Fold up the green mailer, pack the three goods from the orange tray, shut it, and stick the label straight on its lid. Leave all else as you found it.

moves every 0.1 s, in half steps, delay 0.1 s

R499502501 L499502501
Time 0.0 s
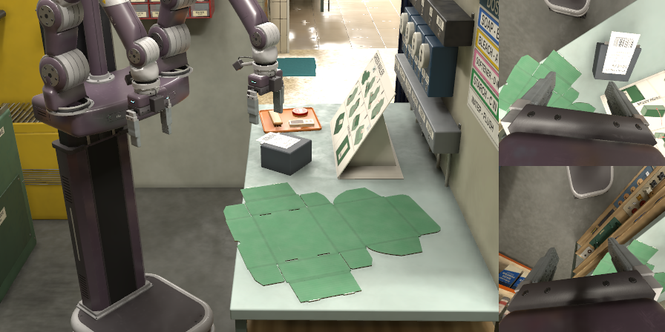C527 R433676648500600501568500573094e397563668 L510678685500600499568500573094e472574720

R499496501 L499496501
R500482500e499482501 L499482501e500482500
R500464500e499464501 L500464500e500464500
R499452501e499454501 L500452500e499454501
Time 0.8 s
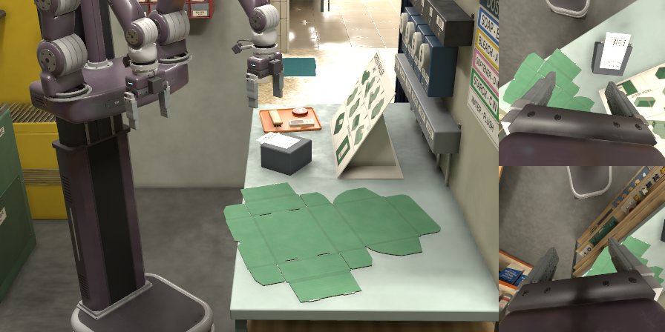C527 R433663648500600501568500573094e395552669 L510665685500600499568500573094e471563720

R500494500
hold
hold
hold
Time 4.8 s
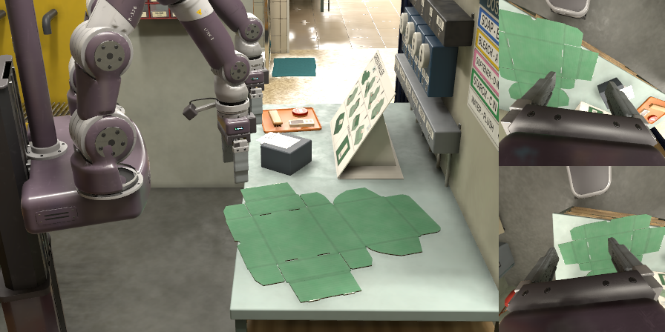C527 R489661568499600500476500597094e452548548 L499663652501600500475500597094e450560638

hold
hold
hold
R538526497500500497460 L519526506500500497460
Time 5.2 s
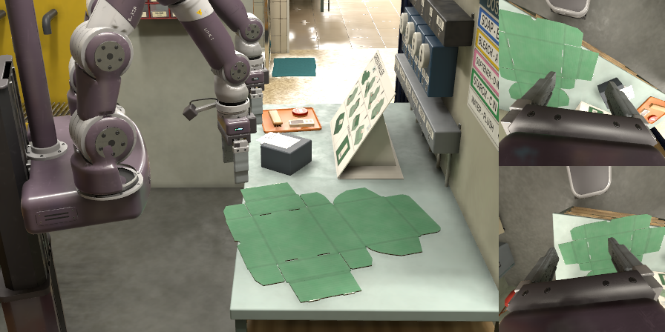C527 R489661567499600500476500597094e452548548 L500663652501600500475500597094e450560638

R578550493501500496460 L540550513501500496460
R597562493503500494460 L553566517503500494460
R599562491501500493460 L553564517503500494460
R594560490500500492460 L549562515501500493460
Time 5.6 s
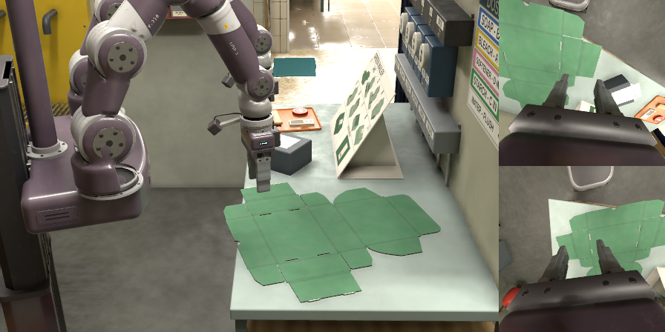C527 R504671567502600501476499597039e465554550 L508673654503600501475500597033e457566641

R593560491501500490476 L549560515501500493482
R596560491501500490500 L549562515503500491500
R596560491503500491500 L550562517503500491500
R596560491503500491500 L550562517503500491500
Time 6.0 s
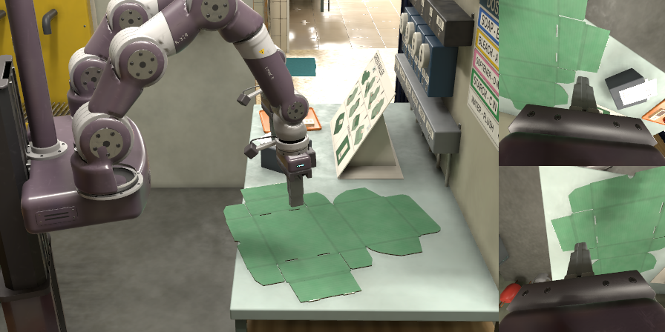C527 R524684565506600502476500597000e481567552 L518685658507600502475500597000e466577643

R596560491501500490500 L550562517503500491500
R596560491501500490500 L549564515501500493500
R596560491501500490500 L546564515501502493500
R590566491 L541566514503502491500
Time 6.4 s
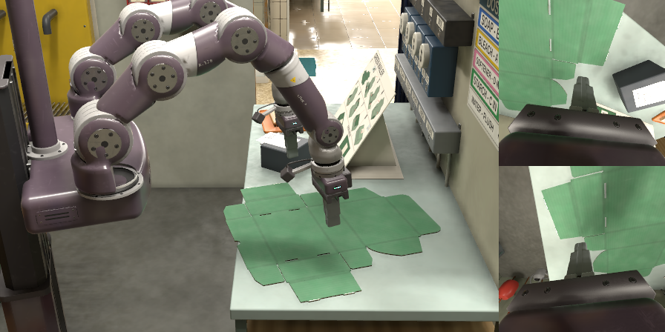C527 R544696564510599503476500597000e494582551 L528698661511599502475500597000e474591646

R582572494501500490500 L537570513503500491500
R565586501501500490500 L531574510503500491500
R548590504503500491500 L524570506501500493500
R524562503 L513546504
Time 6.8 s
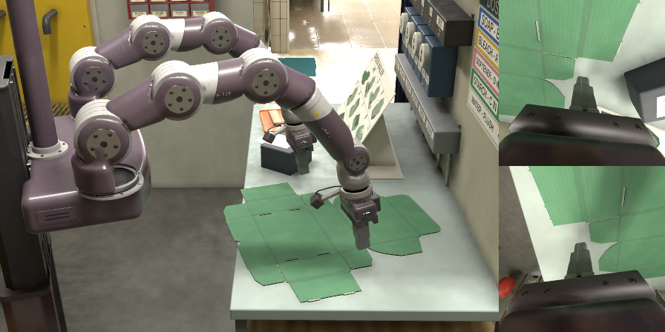C527 R560712564514599504476500597000e503602551 L536713663515599504476500597000e479606648

R508524500 L504518501
hold
hold
hold
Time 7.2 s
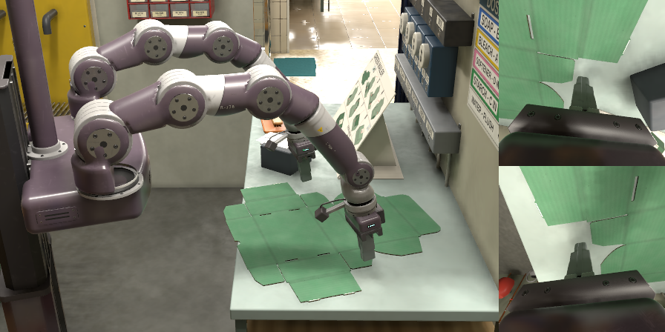C527 R562718564516599504476500597000e505610551 L537717664516599504476500597000e480612648

hold
R500526503 L503522503
R500548503 L506540503
R499550504 L504544501
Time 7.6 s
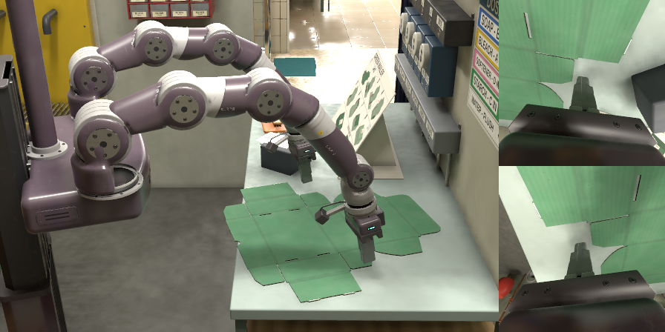C527 R562721564516599504476500597000e506612551 L538719664516599504476500597000e480614648

R500534506 L503530497
R497520506 L500520494
R495512509 L500512492
R495506511 L502506489
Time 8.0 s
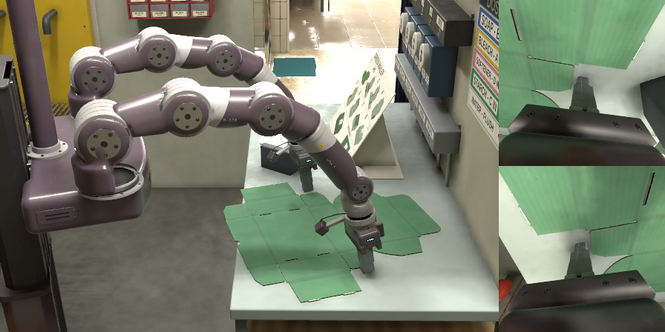C527 R562727565516599504476500597000e506619552 L539725664516599504476500597000e481621648

R495504511 L501504487
R495502511 L501502487
R496502510 L501502487
R496498507 L500500492
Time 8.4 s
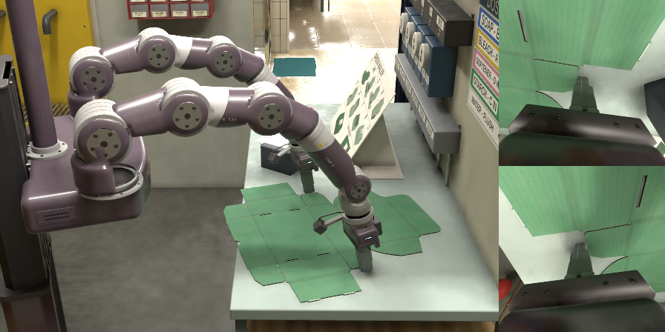C527 R561727567517599504476500597000e506619553 L539725662516599504476500597000e481621647

R497496506 L501496493
R497486506 L500486494
R497478506 L501476493499500499500
R495468509 L501468490
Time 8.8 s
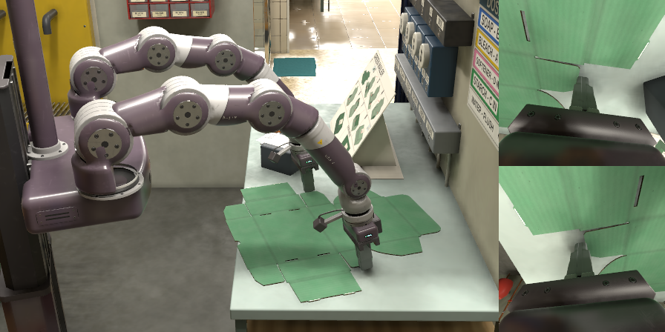C527 R561726567517599504476501597000e506618554 L539723661516599505476499597000e481620646

R495464511 L501464487
R494460519 L504460481
R494462524 L503462476
R491464530 L506466470
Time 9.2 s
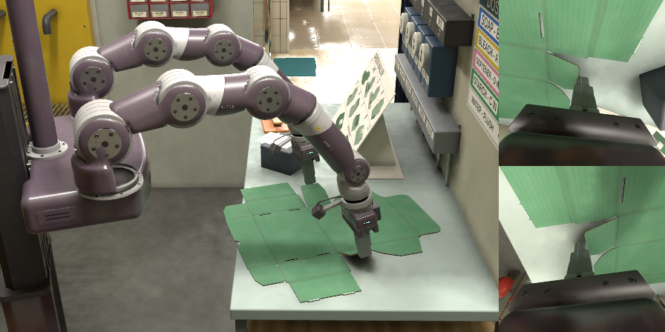C527 R561718570517599504476500597000e505612554 L540716659517598505476499597000e481613645

R490470537 L507472463
R489482544 L510482457
R487492549 L510492452
R487500549 L511500450
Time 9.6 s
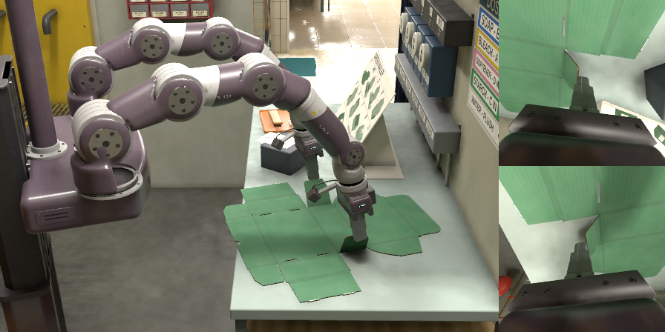C527 R559713577516599504476500597000e503606559 L542710651517599504476500597000e481608641

R487502549 L511502450
R486510550 L510510449
R486516550 L510516449
R486526547 L511526453
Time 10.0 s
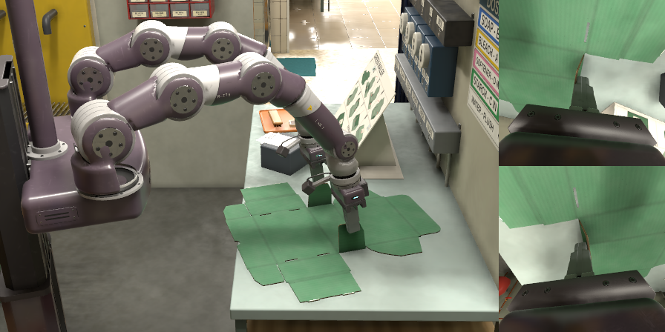C527 R556713588517599504476500597000e501608565 L544711641517599504476500597000e482609635

R489534541 L509534459
R493540531 L506540467
R494542521 L504542479
R496538513 L501538487
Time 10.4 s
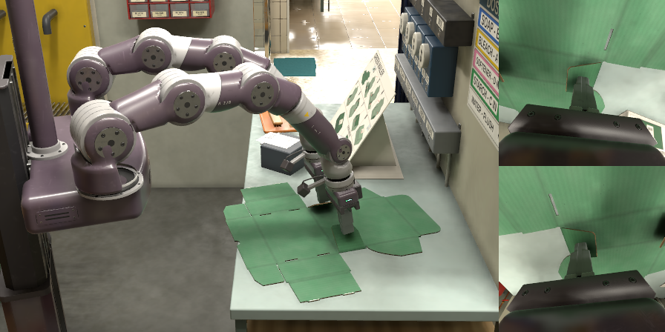C527 R554719595516599504476500597000e500615570 L546717634516599504476500597000e484616629

R496524507 L498524493
R497474500 L498476493
R496428496500496497500 L497428489501504499500
R496422496499486499500 L488412486501518501500
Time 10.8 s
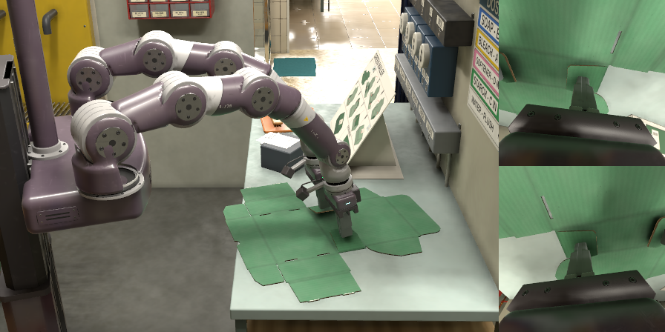C527 R554720597517598504475500597000e499617571 L547718631517599504476500597000e484619628

R493448496497474503500 L475428485502532504500
R494466497496466504500 L460450484502538504500
R496474499494462503500 L447466483502540504500
R493474499494462503500 L434482482503540506500
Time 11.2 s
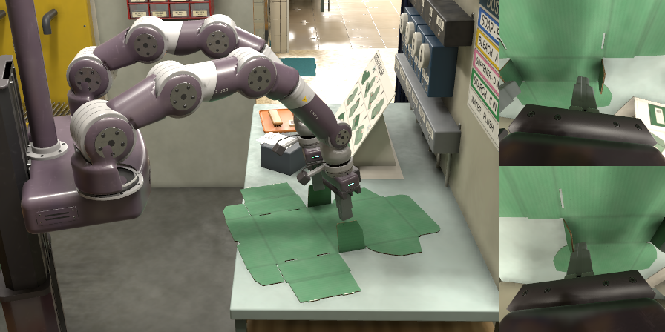C527 R553709596515599505457501590000e498606570 L541705628516599502498499600000e481603627

R489474500496462502500 L429494483503540506500
R486478500496462502500 L427502484503540506500
R484482502494462503500 L427504484502540507500
R480486503496462504500 L427504484502538507500
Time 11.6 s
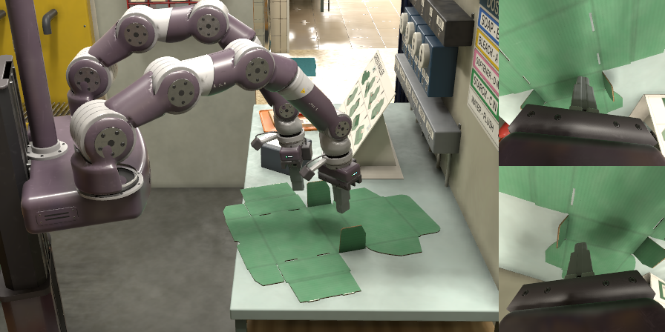C527 R551704596512599506434503575000e497602569 L527703625513599500526496596000e476593626

R476492505496462504500 L429504485503538506500
R472500507496462502500 L429504485502540504500
R475506506496462502500 L429504485502540504500
R478512506496462502500 L429504485503538506500
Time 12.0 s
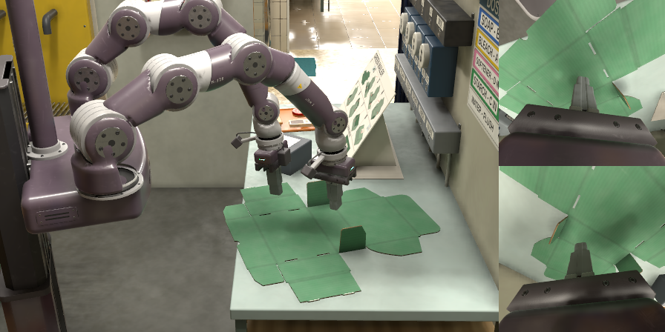C527 R547703597509599506416504553000e496599570 L512704621510599498552496585000e473588624

R479520505494462503540 L429504485503538506500
R483522503494462503540 L430506487502538504500
R486522503496462504540 L430508487502538504500
R489524503497462503540 L433516487503538506500
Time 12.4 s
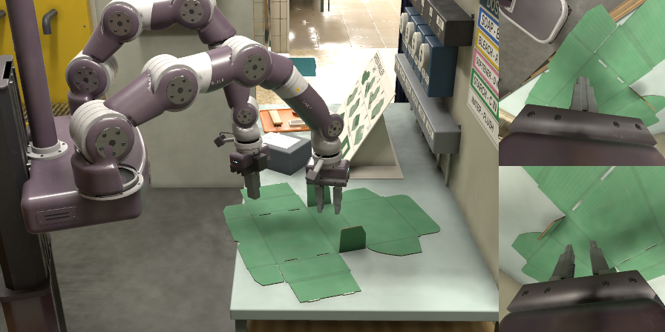C527 R543707598505600504404503528040e496601571 L498705619507600498574496568000e469584622

R489526503496462502540 L436524487503540506500
R492526503496462502524 L442534486503540506500
R494526503496462502500 L447544489503538506500
R496524502496462502500 L454550490502538504500
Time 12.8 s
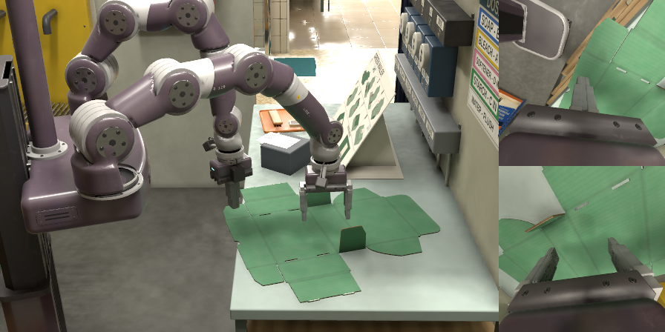C527 R541712599502600502400502500094e496606573 L486711616503600499590498544000e467585619

R493528502496464502500 L462550491500536503500
R489548503499474501500 L474534495500522503500
R487566505500484500500
R492560503500492500500
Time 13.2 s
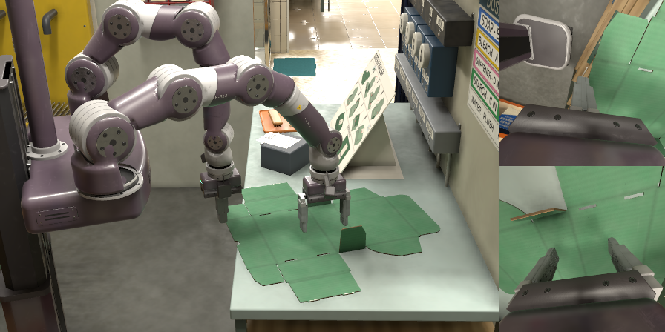C527 R540720600500600500403500477094e497612574 L479719614500600500597500525000e470593616

R496542502 L497500500500500500500
R499524501
R497514500
L499502499
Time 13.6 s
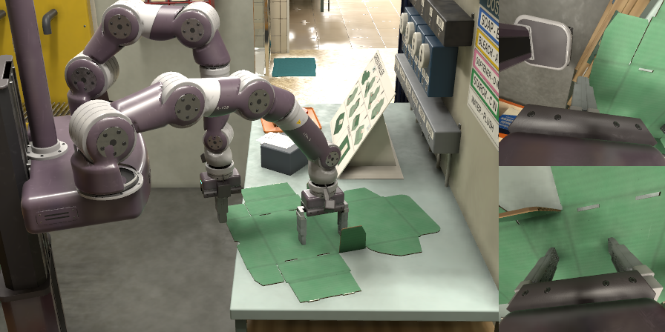C527 R539727600500600500403500475094e497620575 L479719614500600500597500525000e470593616

hold
hold
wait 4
R497514500 L498520496500500503500
R497520500 L498540493
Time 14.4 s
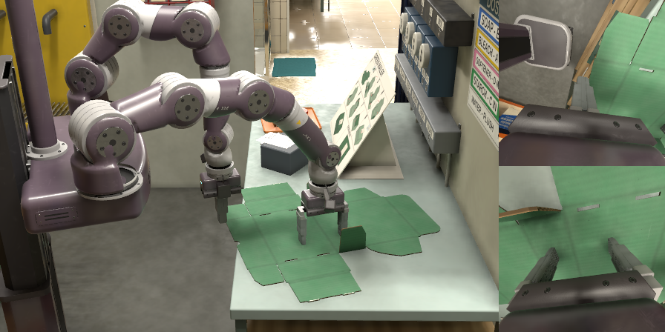C527 R539727600499600500403499475094e497621575 L479719614500600500597500525000e470593616

L501544496
L503538500
L510524504
L516512504
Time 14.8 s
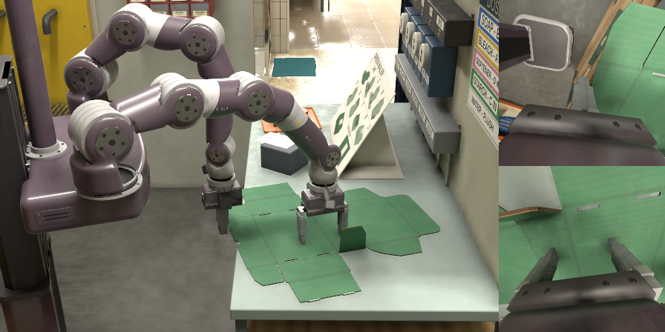C527 R539727600499600500403499475094e497621575 L479727613499600500597501525000e473601615

L517504505
L513502504
L511496502
L513490501
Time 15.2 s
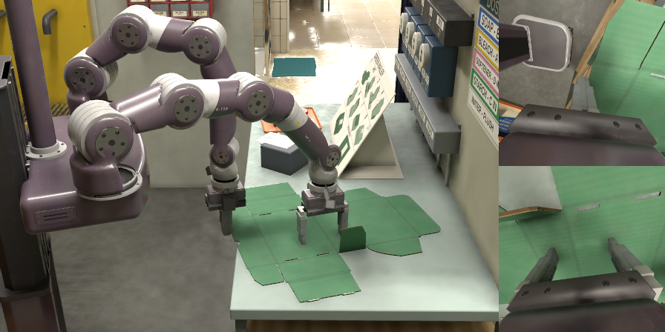C527 R539727600499600500403499475094e497621575 L481728614498600500597502524000e474602615

L513486501499500499500
R496520499 L513482501
L514480500
L514476500
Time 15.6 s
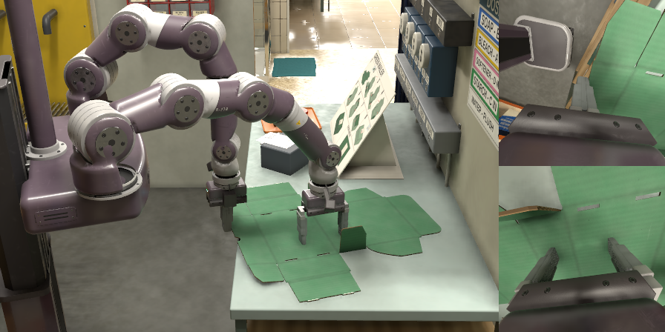C527 R540727600499600500403499475094e497621575 L482725615497600500597502525000e474600616

L516474501
L518472501
L518472501
L521470501
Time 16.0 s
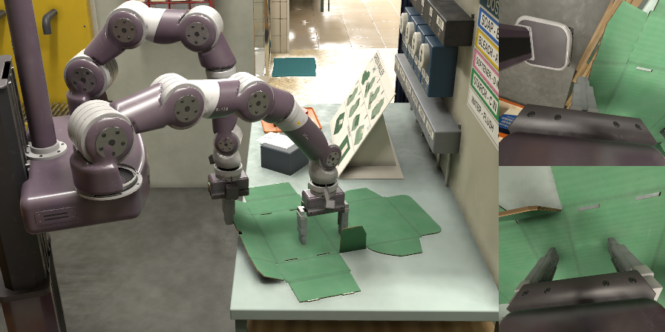C527 R540727600499600500403499475094e497621575 L483720615497600500597503524000e473595617

L523470502
L526470502
L528472505
L531476505
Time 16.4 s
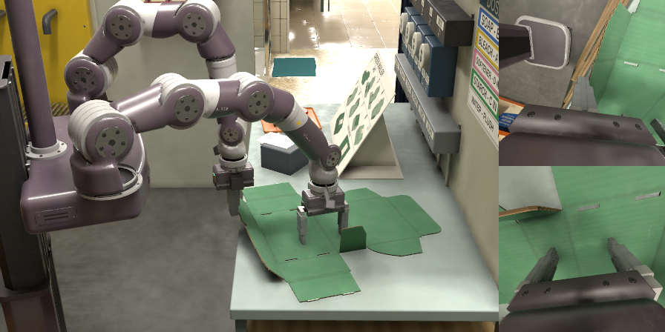C527 R540727600499600500403499475094e497621575 L487714616498600500597502524000e471590618

L537482507
L546488510
L556496511
L564506513
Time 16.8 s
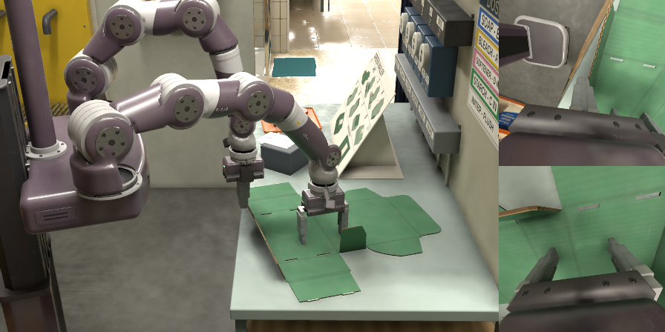C527 R540727600499600500403499475094e497621575 L494710617498600500597502524000e471588620

L567518516
L566526515
L556538514
L544544511
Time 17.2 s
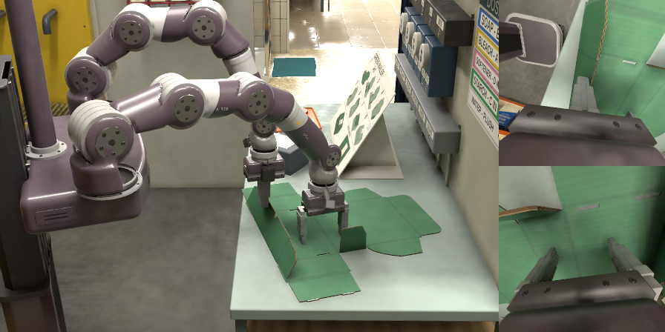C527 R540727600499600500403500475094e497621575 L507713620498600500597502524000e475594622

L530540509
L520534505
L516530504
hold
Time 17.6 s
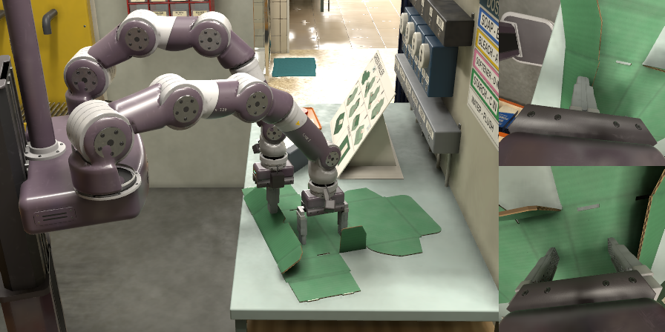C527 R540727600500600500403500475093e497622575 L512717622498600500597502524000e478601624

L510522504
hold
hold
hold
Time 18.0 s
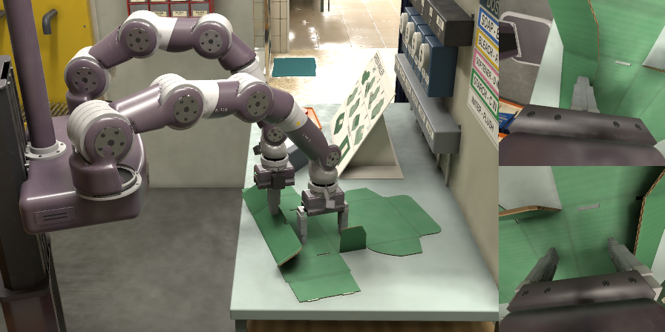C527 R540727600499600500403500475093e497622575 L512718622498600500597502524000e479602624

hold
hold
hold
hold
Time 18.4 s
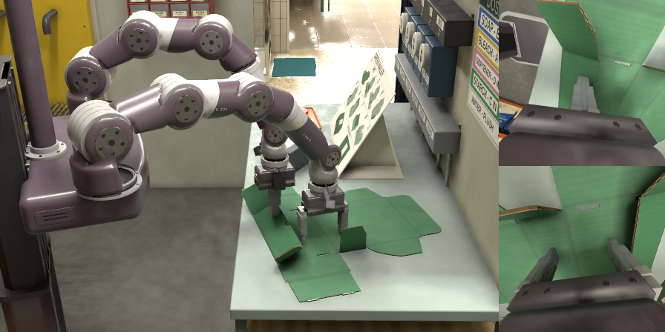C527 R540727600499600500403499475093e497622575 L513719622498600500597502524000e479602624

hold
hold
hold
hold
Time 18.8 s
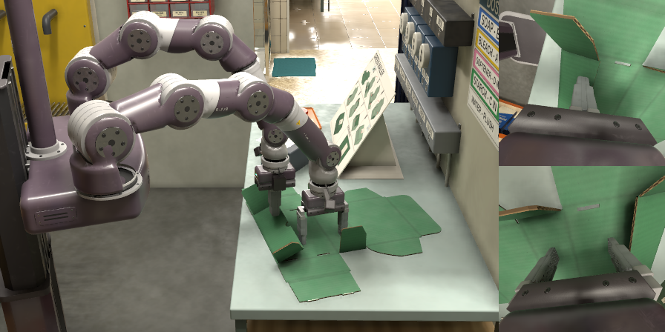C527 R540727600499600500403499475093e497621575 L513719622498600500597502524000e479603624

hold
hold
hold
hold
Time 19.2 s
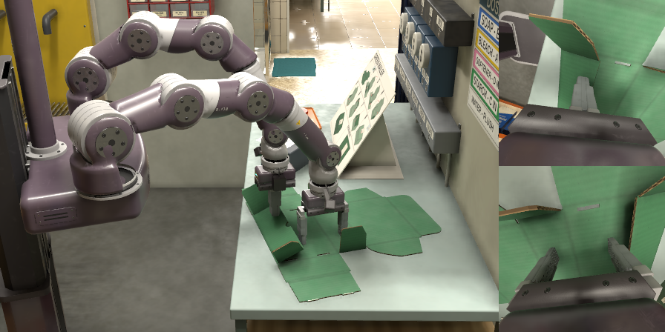C527 R540727600499600500403499475093e497621575 L513719622498600500597502524000e479603624

L494490500
L483472498
L457456493
L433450487
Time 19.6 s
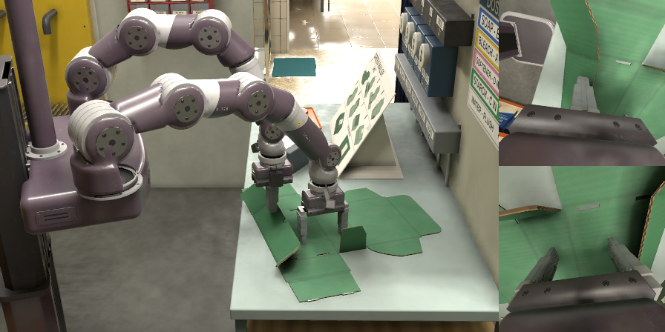C527 R540727600499600500403499475093e497621575 L510715621499600500597501524000e478599623

L413460484
L405476488500500500540
L401490500500500500540
L404498514500500500540
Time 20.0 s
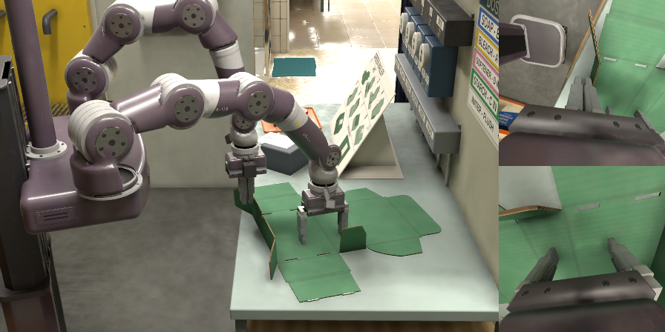C527 R540727600499600500403499475093e497621575 L492708619500600500597500525022e470587621

L421512541501500501525
L438524566500502503500
L456534582499502501500
L477536583
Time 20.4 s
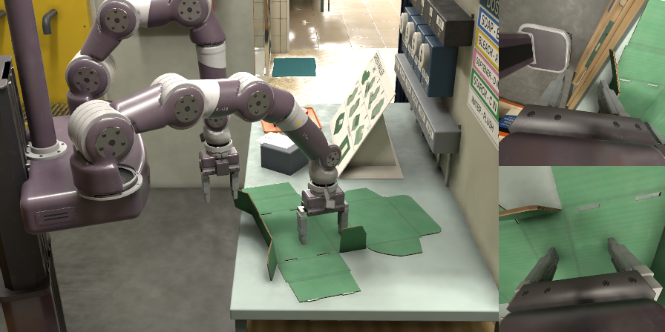C527 R540727600499600500403499475094e497621575 L477710629500600500597500524062e467584626

L527524561500500500500
L580508537
L602500508
L592502487
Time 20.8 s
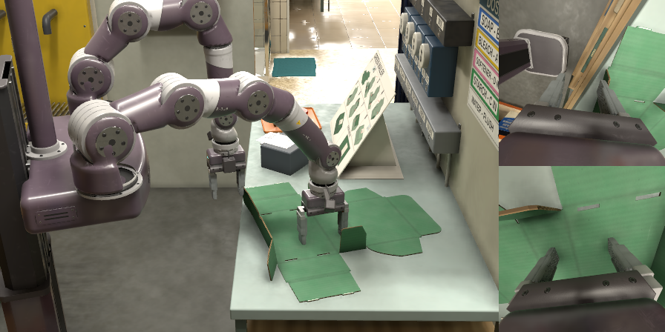C527 R540727600499600500403499475094e497621575 L485714640500600500597500524062e471589638

L567504472
L548502463
R500502500500500500500 L499504499500500500500
hold
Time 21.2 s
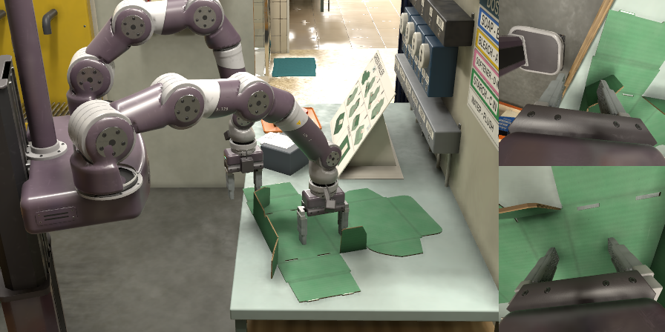C527 R540727600499600500403499475094e497621575 L493714638500600500597500524062e473591635

hold
L499502499
hold
hold
R499514499 L507500498499502499500
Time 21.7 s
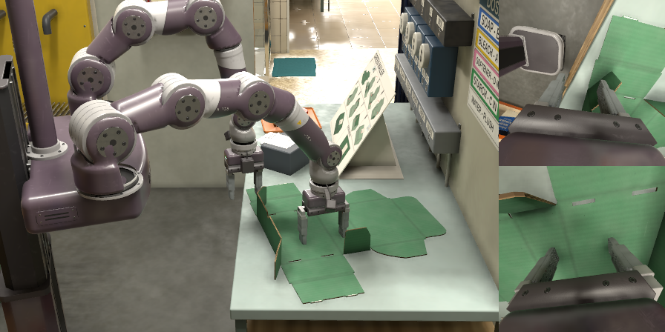C527 R540727600499600500403499475094e497621575 L494714638499600500597501524062e473591635

R499524499 L516498498499504499500
R499526499 L524498495
L529500489
L529502483
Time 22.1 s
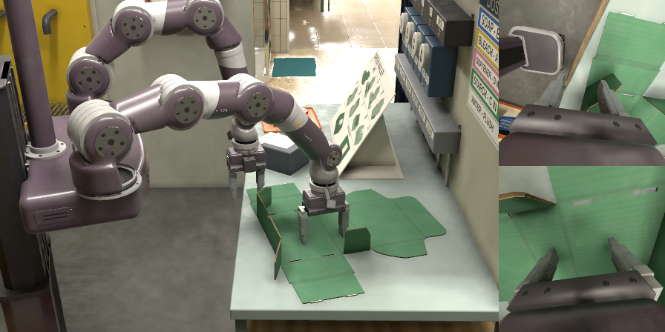C527 R540727600499600500403499475094e498622575 L495714638499600500597501522062e474592635

L526502478
R496526499 L520504472
L515506470
L512504467
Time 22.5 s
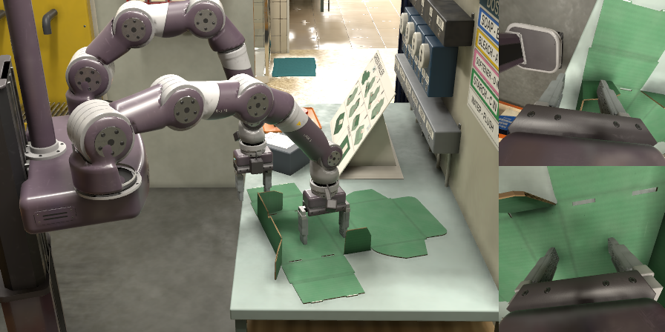C527 R540727600499600500403499475094e498622575 L500713634500600500597500523062e475592632

L510502463
L504502457
L499502458500502500460
L502504466500502500460
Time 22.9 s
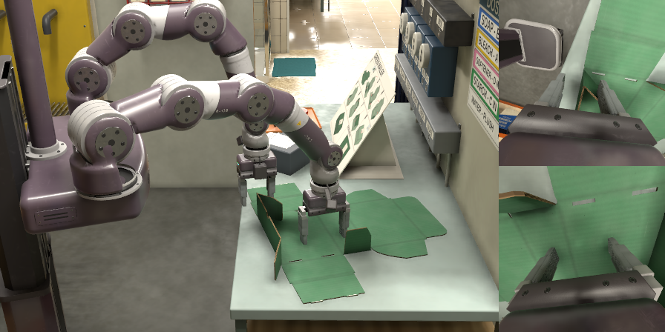C527 R540727600499600500403499475094e498622575 L502713626500600500597500523062e475593626

L506506479500500500460
L509504487
L510502490
hold
